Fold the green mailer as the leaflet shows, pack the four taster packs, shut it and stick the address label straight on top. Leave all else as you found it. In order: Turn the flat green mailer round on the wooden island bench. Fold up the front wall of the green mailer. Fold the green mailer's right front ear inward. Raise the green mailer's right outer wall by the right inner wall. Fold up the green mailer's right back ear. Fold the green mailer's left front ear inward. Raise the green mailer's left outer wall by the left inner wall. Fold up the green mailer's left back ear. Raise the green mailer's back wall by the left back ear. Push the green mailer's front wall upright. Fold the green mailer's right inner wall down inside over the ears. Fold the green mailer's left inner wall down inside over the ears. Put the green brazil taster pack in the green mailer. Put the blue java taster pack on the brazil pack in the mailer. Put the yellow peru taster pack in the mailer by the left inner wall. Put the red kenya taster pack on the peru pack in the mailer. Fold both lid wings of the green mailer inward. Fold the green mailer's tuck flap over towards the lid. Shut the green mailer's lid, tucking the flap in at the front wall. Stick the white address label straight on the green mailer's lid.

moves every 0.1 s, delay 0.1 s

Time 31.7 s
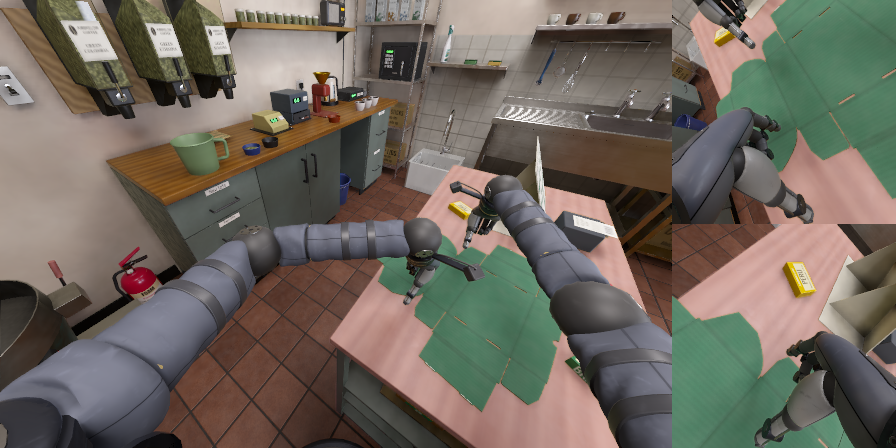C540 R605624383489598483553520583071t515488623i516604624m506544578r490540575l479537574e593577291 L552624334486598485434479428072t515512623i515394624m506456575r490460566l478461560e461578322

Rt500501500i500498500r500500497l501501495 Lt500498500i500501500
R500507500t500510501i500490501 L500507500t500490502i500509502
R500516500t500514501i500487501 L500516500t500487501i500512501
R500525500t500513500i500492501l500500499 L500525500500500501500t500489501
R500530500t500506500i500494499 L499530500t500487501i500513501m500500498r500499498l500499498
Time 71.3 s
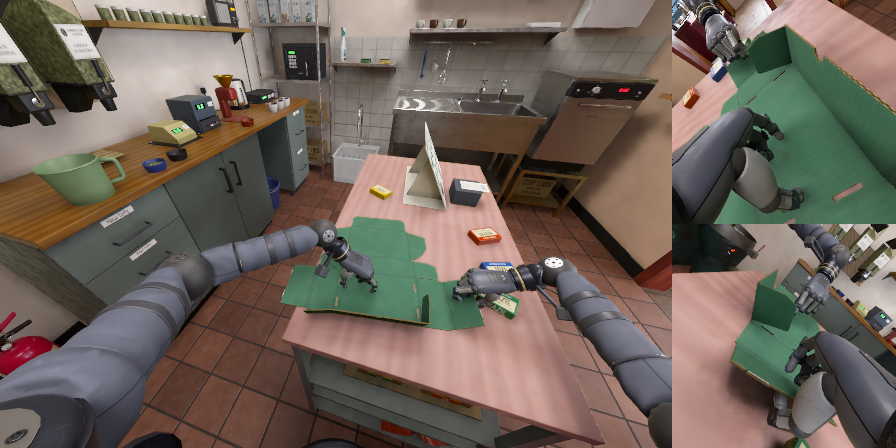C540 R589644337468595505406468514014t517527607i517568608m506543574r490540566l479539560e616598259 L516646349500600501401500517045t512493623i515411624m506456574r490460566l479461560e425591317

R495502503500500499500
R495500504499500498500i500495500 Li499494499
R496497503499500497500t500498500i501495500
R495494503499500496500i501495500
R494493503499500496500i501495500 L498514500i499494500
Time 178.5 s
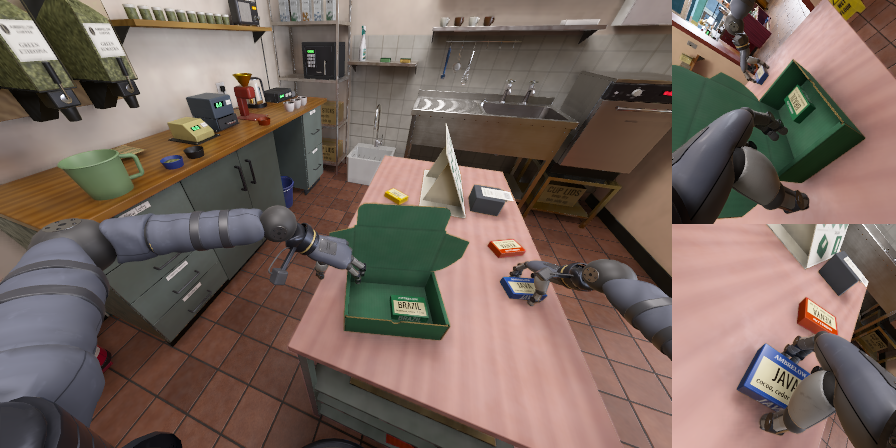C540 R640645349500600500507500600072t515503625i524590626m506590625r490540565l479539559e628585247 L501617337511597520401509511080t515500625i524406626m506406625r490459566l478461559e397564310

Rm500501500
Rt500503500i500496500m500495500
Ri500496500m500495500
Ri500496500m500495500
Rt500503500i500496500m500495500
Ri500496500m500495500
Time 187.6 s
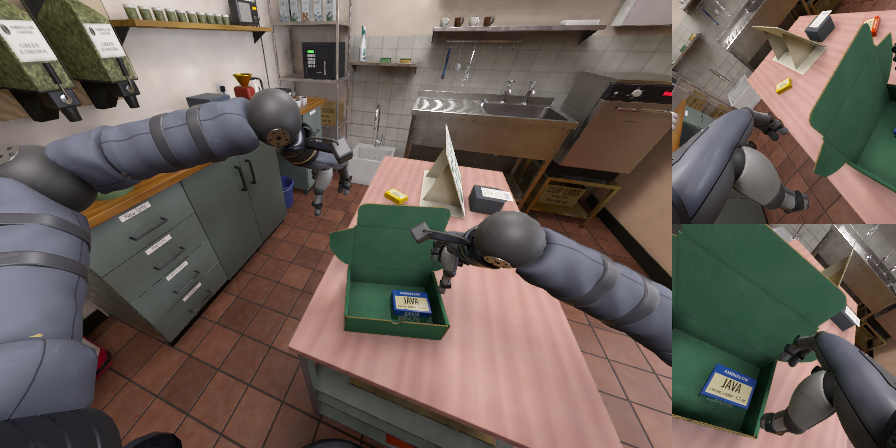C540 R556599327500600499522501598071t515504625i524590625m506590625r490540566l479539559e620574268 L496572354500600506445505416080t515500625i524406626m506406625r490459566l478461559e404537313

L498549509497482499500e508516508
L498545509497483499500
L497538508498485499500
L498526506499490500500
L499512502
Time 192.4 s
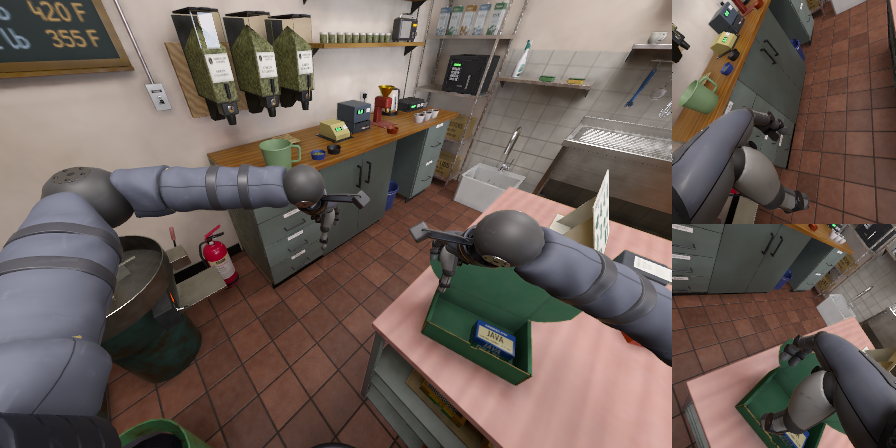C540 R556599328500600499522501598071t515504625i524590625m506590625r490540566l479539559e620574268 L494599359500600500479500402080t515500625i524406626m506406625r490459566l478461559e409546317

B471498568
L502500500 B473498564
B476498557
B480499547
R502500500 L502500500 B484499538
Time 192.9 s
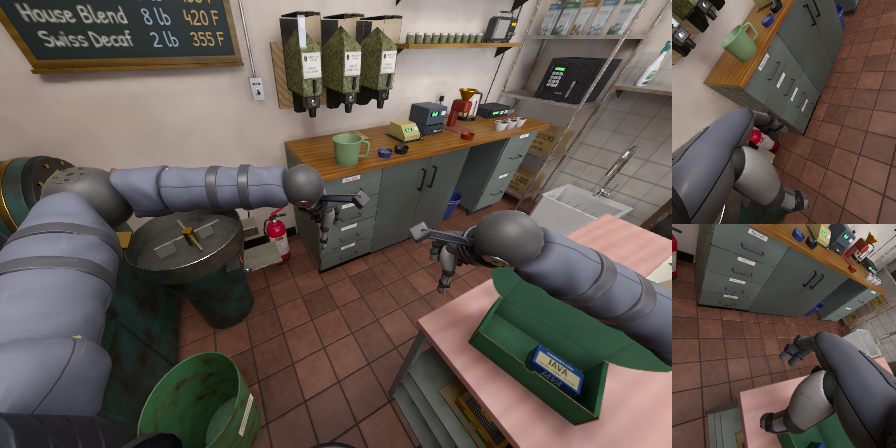C540 R556599328500600499522501598071t515504625i524590625m506590625r490540566l479539559e620575269 L494599359500600500479500402080t515500625i524406626m506406625r490459566l478461559e409546318

B488499529
B492499520
B497499509
R501500500 L502500501500501500500 B505499507
R502501500 B516500516
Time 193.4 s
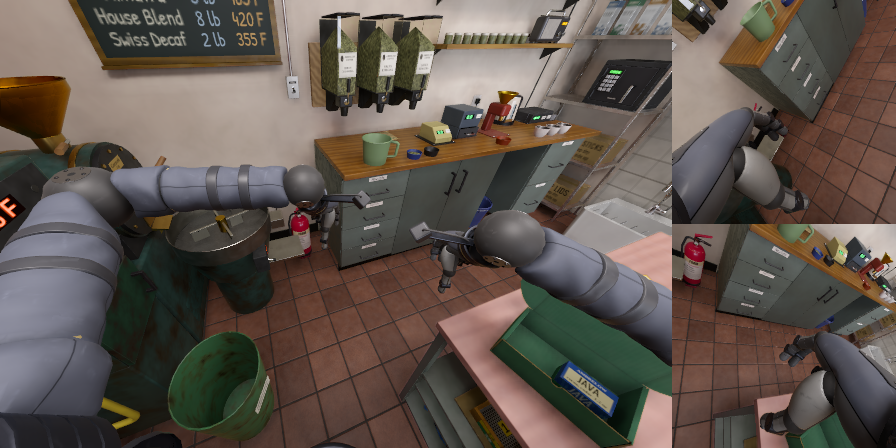C540 R556599328500600499522501598071t515504625i524590625m506590625r490540566l479539559e620575269 L494598359500600500479500402080t515500625i524406626m506406625r490459566l478461559e409546318

R501502502500500500500 B528500531
R499502505 L498503504 B540501544
B549502553
L497502504 B556503561
R498500502 B561504565
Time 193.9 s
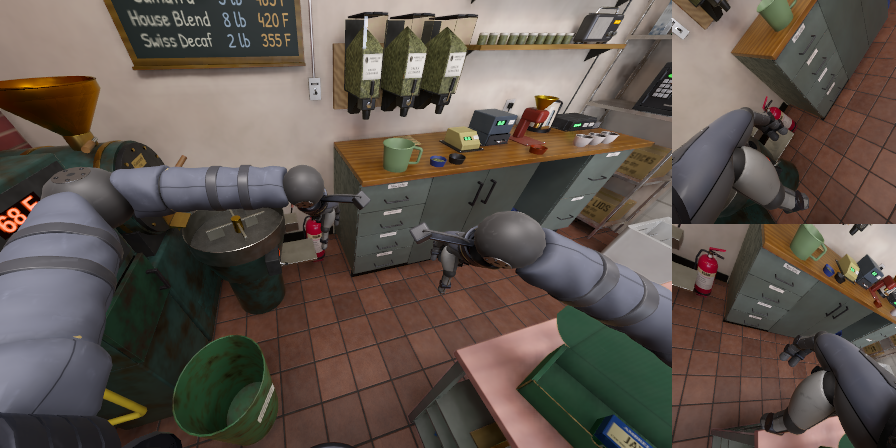C540 R556599328500600500522500598071t515504625i524590625m506590625r490540566l479539559e620575269 L494598359500600501478501402080t515500625i524406626m506406625r490459566l478461559e409546318

B565504567
L499500500 B565504567
B563504565
B559504561
B553503553
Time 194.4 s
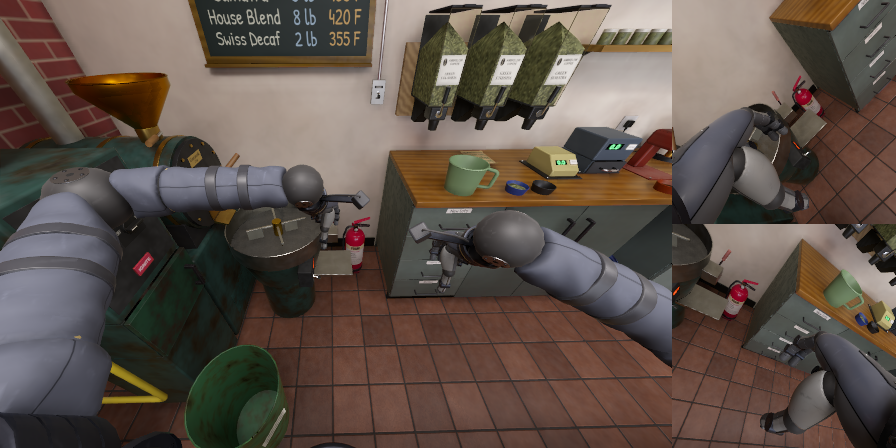C540 R556599328500600499522501598071t515504625i524590625m506590625r490540566l479539559e619575268 L494599359500600500478500402080t515500625i524406626m506406625r490459566l478461559e408546317

B544503544
B533502533
R501498496 L501498497 B521502521
B509501507
R501498495 L502498496 B502501499
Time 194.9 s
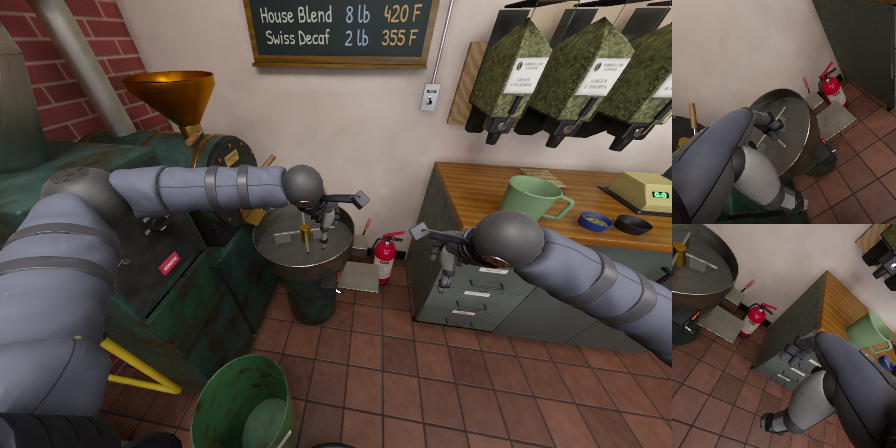C540 R556599327500600499522501598071t515504625i524590625m506590625r490540566l479539559e620574267 L494599359500600500478500402080t515500625i524406626m506406625r490459566l478461559e409546316

B501501496
B503501495
B505501493
B506501491
B507501490
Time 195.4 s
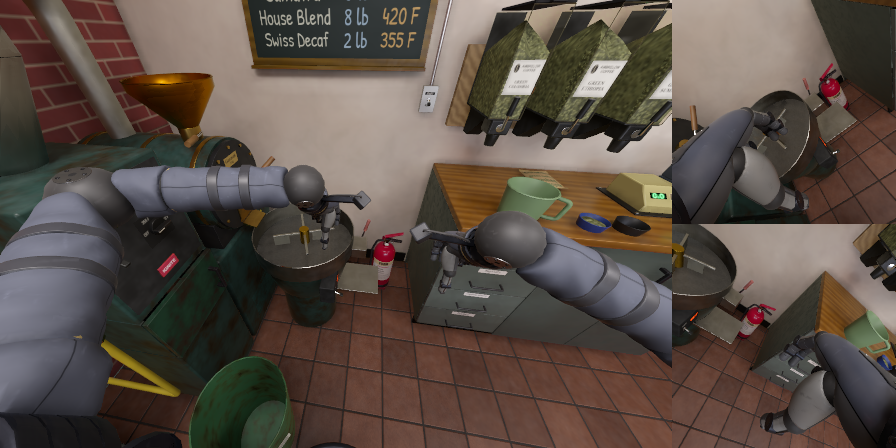C540 R556599327500600500522500598071t515504625i524590625m506590625r490540566l479539559e620575268 L495599359500600500478500402080t515500625i524406626m506406625r490459566l478461559e409546318

B508501489
B509501487
B510501486
L500500501 B510501485
B510501484
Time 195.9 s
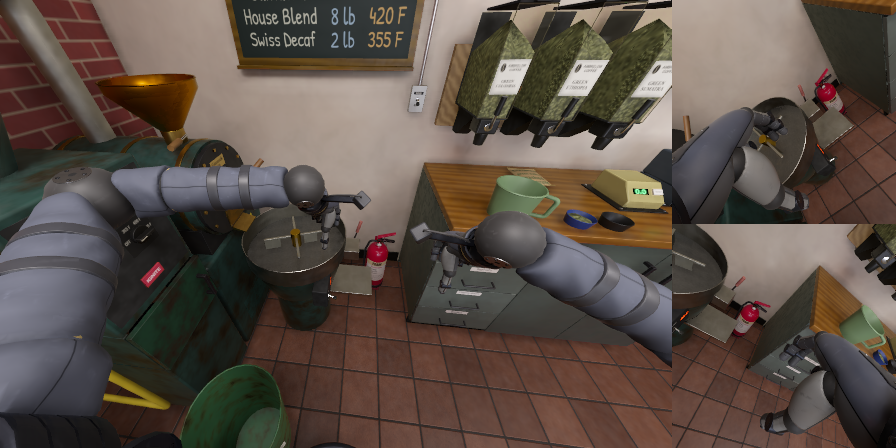C540 R556599327500600500522500598071t515504625i524590625m506590625r490540566l479539559e620575268 L495599359500600500478500402080t515500625i524406626m506406625r490459566l478461559e409546318

B510501484
B511501485
B511501485
B510501485
B509501485
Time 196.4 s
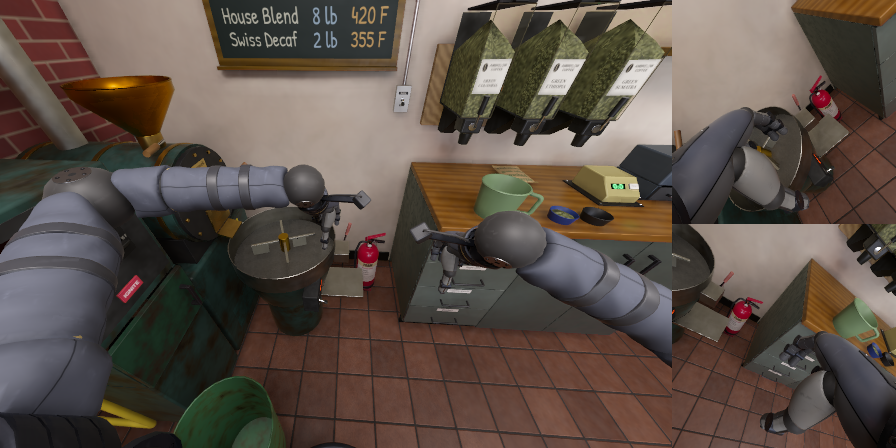C540 R556599327500600500522500598071t515504625i524590625m506590625r490540566l479539559e620575268 L495598359500600500478500402080t515500625i524406626m506406625r490459566l478461559e409546318

B508501487
B507501488
B506501490
R500500500 B506501492
B504501495
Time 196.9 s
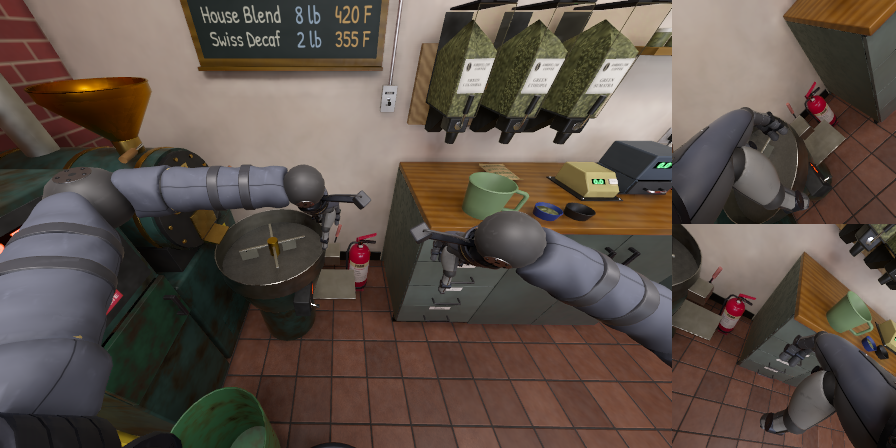C540 R556599327500600500522500598071t515504625i524590625m506590625r490540566l479539559e620575268 L495599359500600500478500402080t515500625i524406626m506406625r490459566l478461559e409546318

B503501496
hold
hold
hold
hold
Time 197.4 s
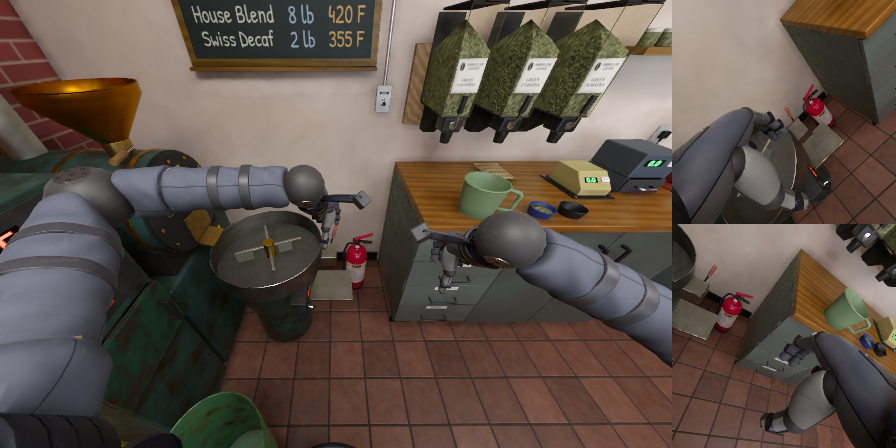C540 R556599327500600500522500598071t515504625i524590625m506590625r490540566l479539559e620575268 L495599359500600500478500402080t515500625i524406626m506406625r490459566l478461559e409546318

hold
hold
hold
hold
B500500500
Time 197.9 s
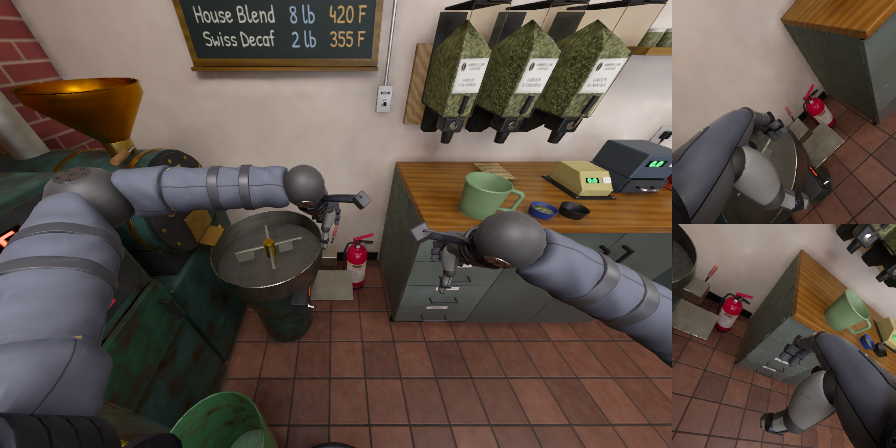C540 R556599327500600500522500598071t515504625i524590625m506590625r490540566l479539559e620575268 L495599359500600500478500402080t515500625i524406626m506406625r490459566l478461559e409546318

hold
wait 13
B500500499
B500500495
B500500490
B500500488
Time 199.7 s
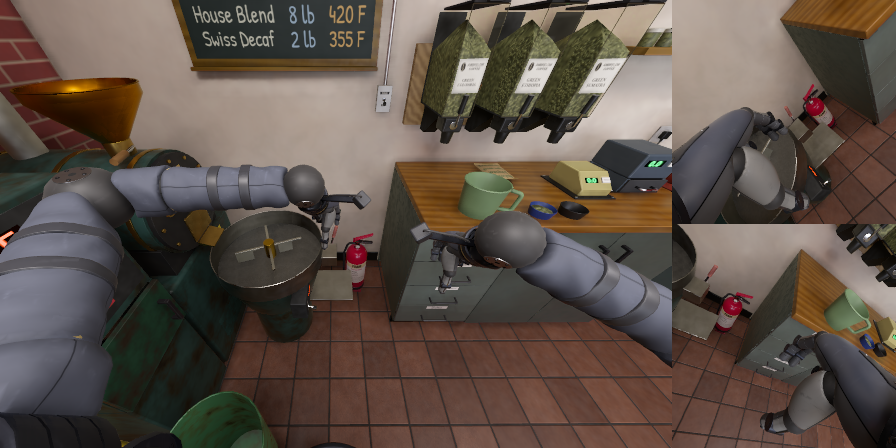C540 R556599327500600500522500598071t515504625i524590625m506590625r490540566l479539559e620575268 L495599359500600500478500402080t515500625i524406626m506406625r490459566l478461559e409546318

B500500489
B500500493
hold
hold
hold
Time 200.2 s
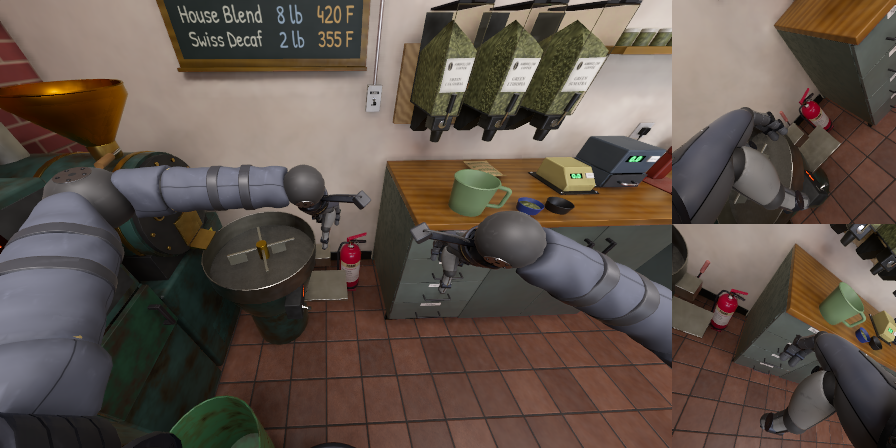C540 R556599327500600500522500598071t515504625i524590625m506590625r490540566l479539559e620575268 L494599359500600500478500402080t515500625i524406626m506406625r490459566l478461559e409546318

hold
hold
hold
hold
hold
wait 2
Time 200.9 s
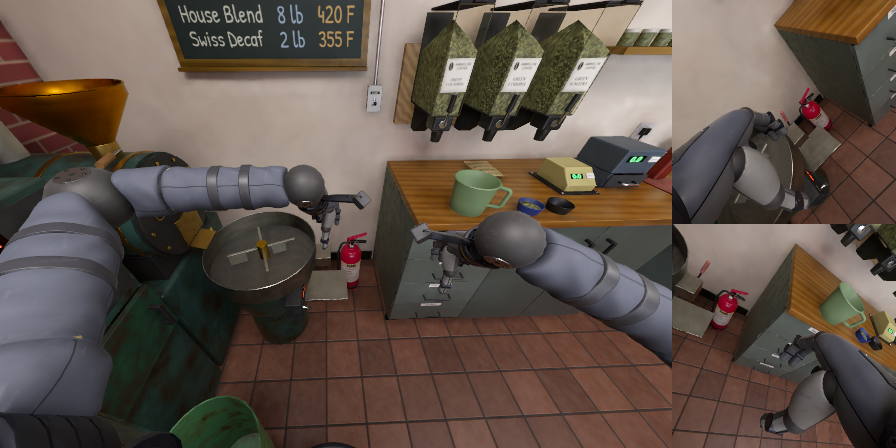C540 R556599327500600500522500598071t515504625i524590625m506590625r490540566l479539559e620575268 L495599359500600500478500402080t515500625i524406626m506406625r490459566l478461559e409546318

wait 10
B499500500
B490500500
B476500500
B462500502
B455500504
B457499504
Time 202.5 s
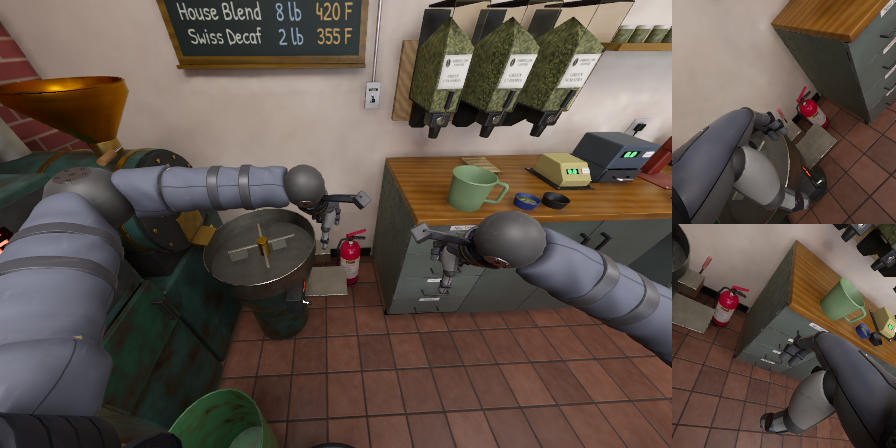C540 R556599327500600499522501598071t515504625i524590625m506590625r490540566l479539559e619574266 L494599358500600499478499402080t515500625i524406626m506406625r490459566l478461559e409546315

B468499504
B485499501
B498499490
B502499473
L503501502 B501499454
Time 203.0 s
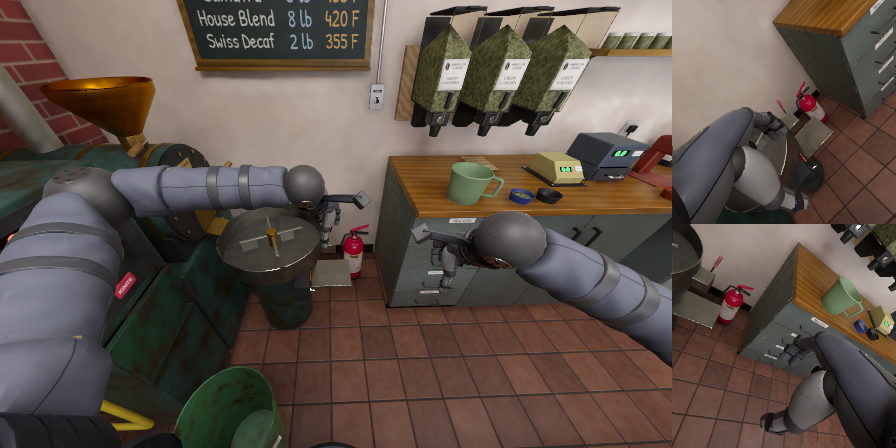C540 R557598328500600500522500598071t515504625i524590625m506590625r490540566l479539559e621575269 L495598359500600501478501402080t515500625i524406626m506406625r490459566l478461559e410546318

R502498495 B500499441
R503497494 B500499437
B500499440
B500499451
B500499467
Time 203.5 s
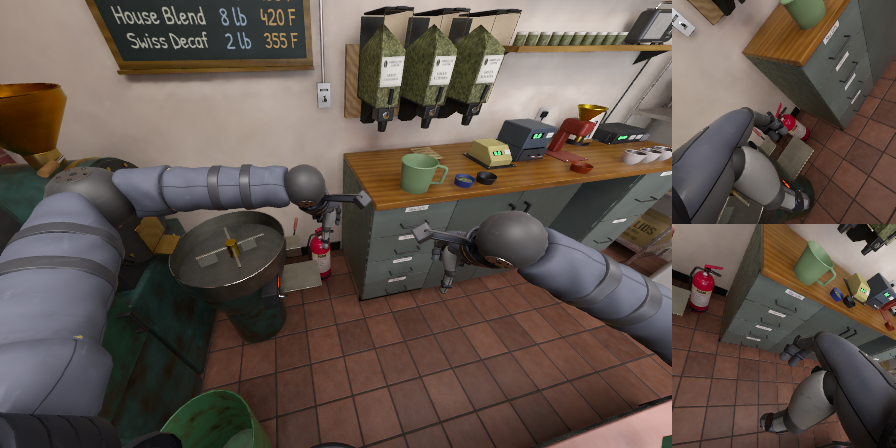C540 R557599328500600500522500598071t515504625i524590625m506590625r490540566l479539559e620575269 L495598359500600501478501402080t515500625i524406626m506406625r490459566l478461559e409546319

R497500500 B501499486
R497499499 L497499498 B506499498
B516499502
B529500503
B541500504
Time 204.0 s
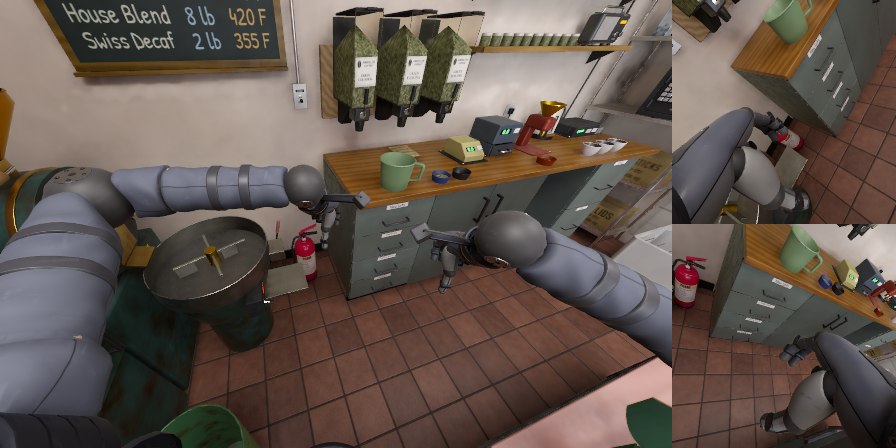C540 R557598328500600500522500598071t515504625i524590625m506590625r490540566l479539559e621575270 L495598360500600501478501402080t515500625i524406626m506406625r490459566l478461559e410547319

B551500503
B558500502
B562500502
B564500502
B564500501
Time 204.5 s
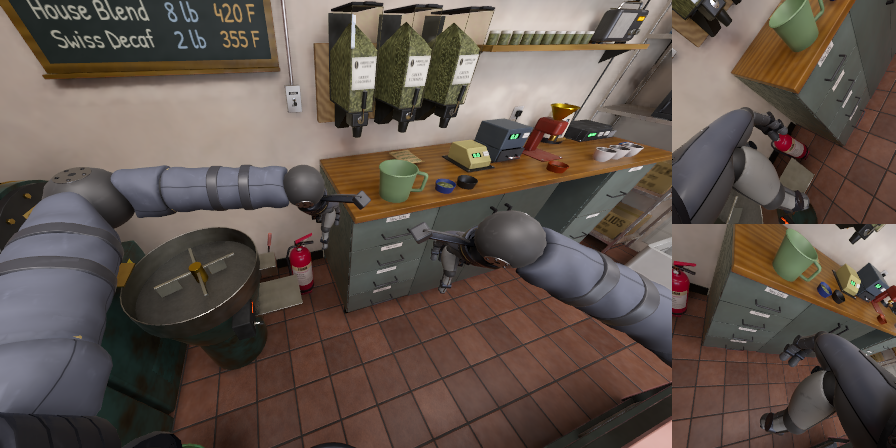C540 R556599327500600500522500598071t515504625i524590625m506590625r490540566l479539559e620575268 L494599359500600500478500402080t515500625i524406626m506406625r490459566l478461559e409546318

B562500501
B557500501
B549500501
B539500500
B529500500
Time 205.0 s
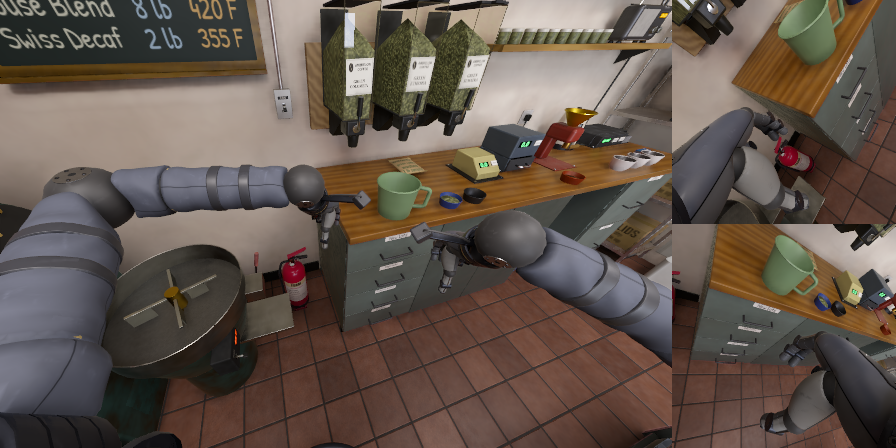C540 R556599327500600499522501598071t515504625i524590625m506590625r490540566l479539559e620574267 L494599359500600500478500402080t515500625i524406626m506406625r490459566l478461559e409546316

B517500500
B506500499
B504500492
B508500482
B515500472
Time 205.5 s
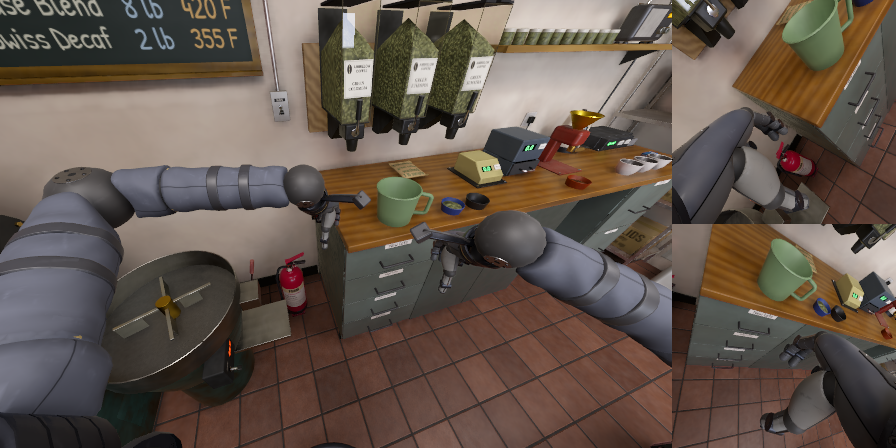C540 R556599328500600499522501598071t515504625i524590625m506590625r490540566l479539559e620575268 L495599359500600500478500402080t515500625i524406626m506406625r490459566l478461559e409546318

R503503503 L504502504 B520499464
B525499456
R502501501 L502501501 B530499449
B534498443
R501499499 B537498436
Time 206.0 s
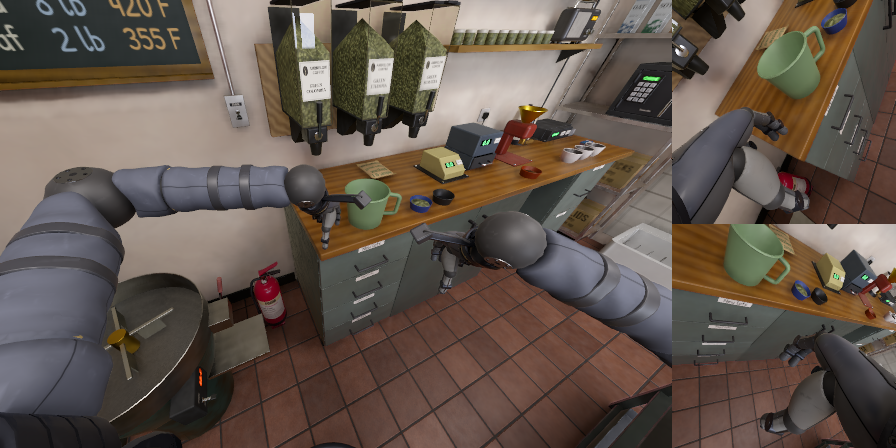C540 R557599327500600500522500598071t515504625i524590625m506590625r490540566l479539559e620575268 L495599359500600500478500402080t515500625i524406626m506406625r490459566l478461559e410546318

L502501501 B540497431
B543497427
B545497423
B547497421
L501499499 B547496418
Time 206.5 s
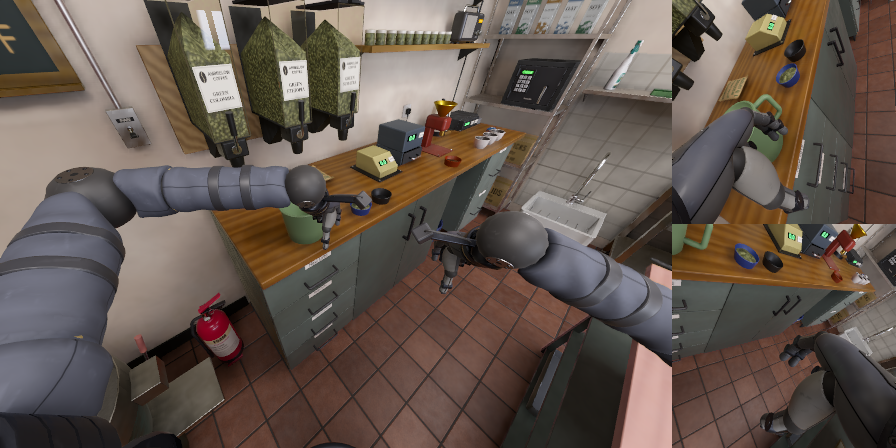C540 R557599327500600500522500598071t515504625i524590625m506590625r490540566l479539559e621575267 L495599359500600500478500402080t515500625i524406626m506406625r490459566l478461559e410546318

B547496418
B546496421
B545496424
B543497427
B540497432
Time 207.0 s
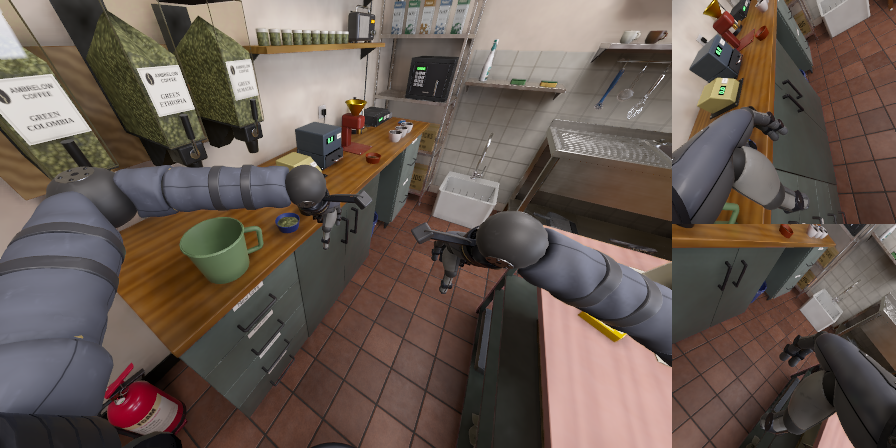C540 R557599327500600499522501598071t515504625i524590625m506590625r490540566l479539559e620574267 L495599359500600500478500402080t515500625i524406626m506406625r490459566l478461559e410546318

B537497436
B534497442
B530498451
L499499499 B525498459
R498499499 B519498467
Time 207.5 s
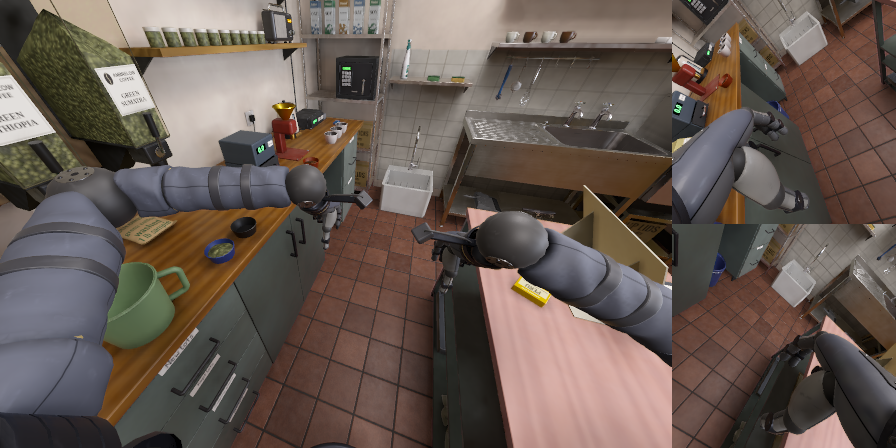C540 R557599327500600499522501598071t515504625i524590625m506590625r490540566l479539559e620574267 L495599359500600500478500402080t515500625i524406626m506406625r490459566l478461559e409546318

B514499475
L498499498 B509499485
R498499499 L497499498 B505499492
B509499497
B522499498
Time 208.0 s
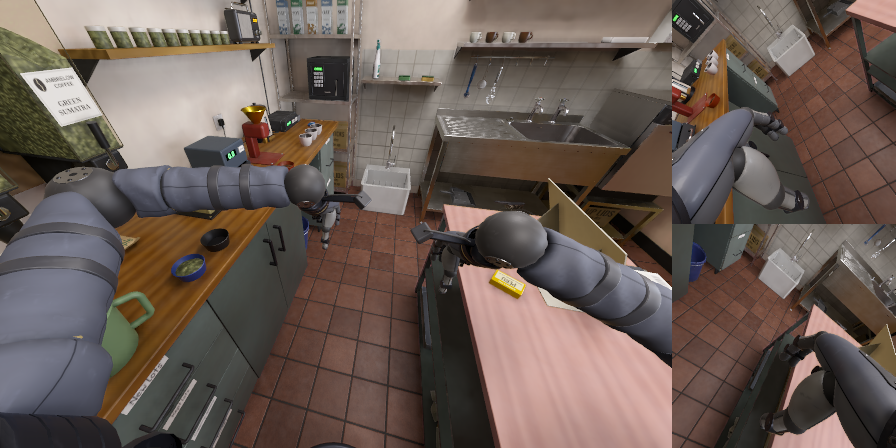C540 R556599327500600500522501598071t515504625i524590625m506590625r490540566l479539559e620575268 L495599359500600500478500402080t515500625i524406626m506406625r490459566l478461559e409546317

B536499501
B543499506
B541500507
B529500508
L498497495
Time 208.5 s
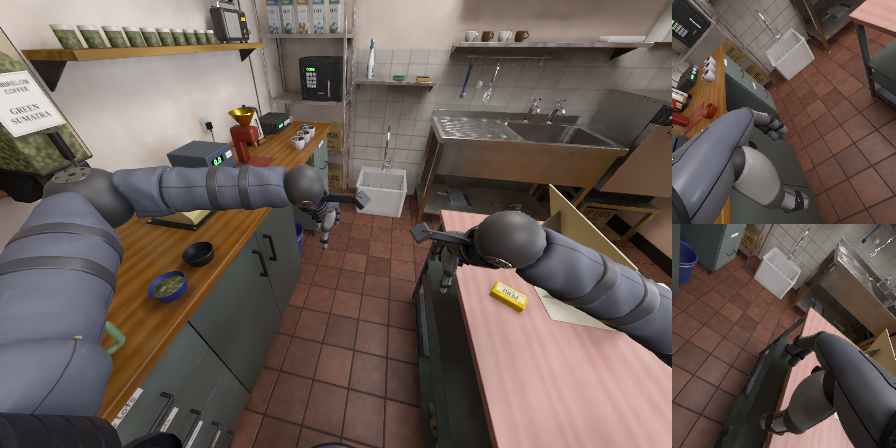C540 R556599327500600499522501598071t515504625i524590625m506590625r490540566l479539559e619574266 L494599359500600500478500402080t515500625i524406626m506406625r490459566l478461559e408546316

hold
hold
hold
hold
R503505509
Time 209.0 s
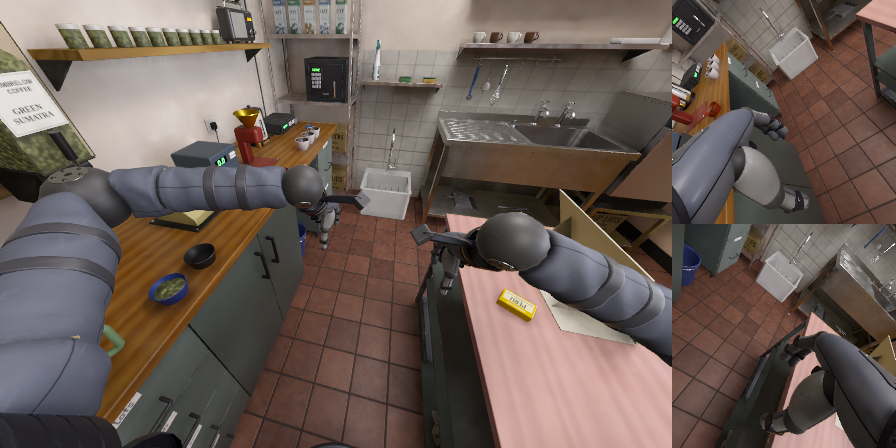C540 R556598327500600500522500598071t515504625i524590625m506590625r490540566l479539559e621575270 L495597359501600501478501402080t515500625i524406626m506406625r490459566l478461559e409546319

hold
hold
hold
hold
R511491502500502500500t500496499i500504500m500504500 L500500499
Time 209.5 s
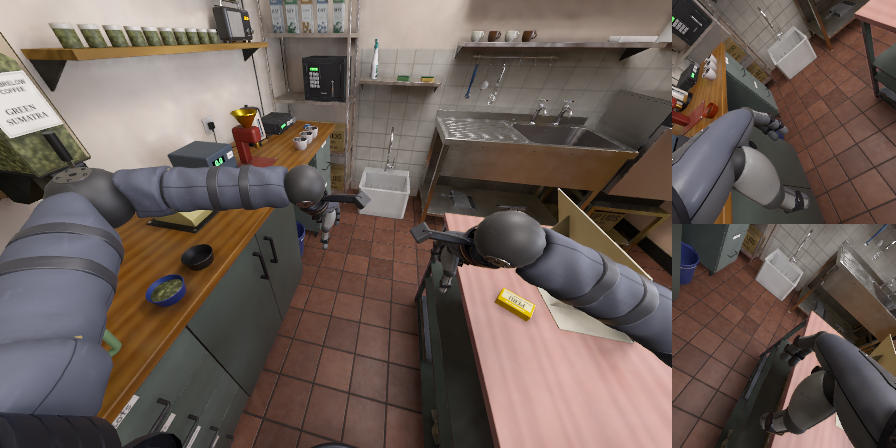C540 R556599327500600499522501598071t515504625i524590625m506590625r490540566l479539559e620575268 L495599359500600500478500402080t515500625i524406626m506406625r490459566l478461559e409547317

R525485509500504500500 L501502503
R538483512500507500500t500496500
R546484511500509500500
R551488510500509500500
R553494511500509500500
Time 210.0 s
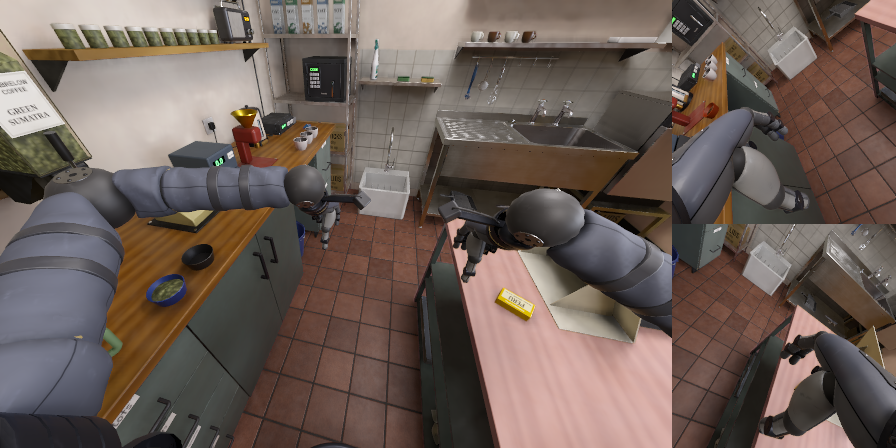C540 R571592331500600499531501595080t515499624i524594625m506594625r490540566l479539559e625571262 L495599359500600500478500402080t515500625i524406626m506406625r490459566l478461559e409547317

R553499514500510500500
R553501514500510500500e510494482
R553500514501510499500
R553499513501510499500
R553499512501509500500
